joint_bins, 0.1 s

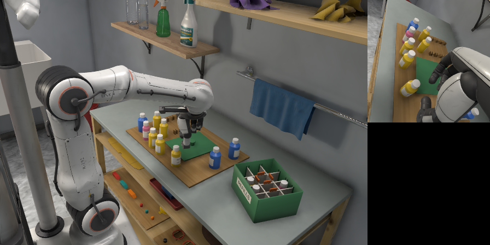R joints -10 -10 121 21 64 -95, 458 195 138, 0 -1 -100, 37 93 -1, 20, tips 24 38 155, 24 96 157, 8 62 105, -14 57 94, -30 56 85. Torso joints 343. Base. Camera -40 -658 787, 44 75 -50, 88 -48 4

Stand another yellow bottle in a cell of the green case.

123 128 129 127 125 134 38 128 128 128 128 128 128 128 128 128 128 128 128 128 128 128 128 128 128 128
